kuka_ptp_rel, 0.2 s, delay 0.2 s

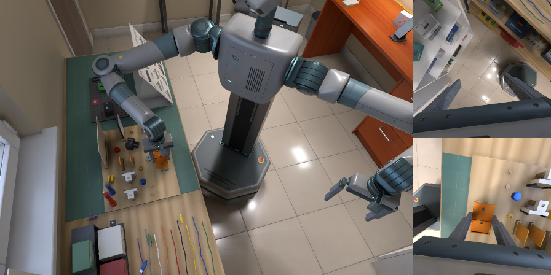R joints 73 46 -93 120 -108 83 31, 495 -213 824, 0 0 -100, 70 -71 0, 58. L joints 144 84 -128 114 101 -102 29, 433 533 1088, 0 0 -100, 0 -100 0, 128. Torso joints 715. Base. Camera 930 214 1928, -49 -23 -84, -48 87 5

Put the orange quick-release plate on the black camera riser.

R: PTP_REL {A1 1.19, A2 7.67, A3 0.53, A4 4.31, A5 1.58, A6 0.20, A7 -3.54}
R: GRIP(47.4)
L: PTP_REL {A1 -0.11, A2 0.01, A3 -0.08, A4 -0.08, A5 -0.08, A6 0.14, A7 -0.10}
